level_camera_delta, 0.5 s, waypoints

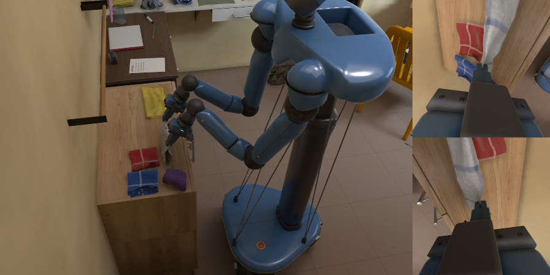R -183 1213 1345, -53 84 -10, -83 -54 -15, 2. L -155 1212 1181, -53 84 -9, 83 54 14, 2. Base. Camera 2124, 1 71 71, 100 -1 0

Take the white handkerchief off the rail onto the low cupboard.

R539546507498500509498 L539547506498500510498 B500500500
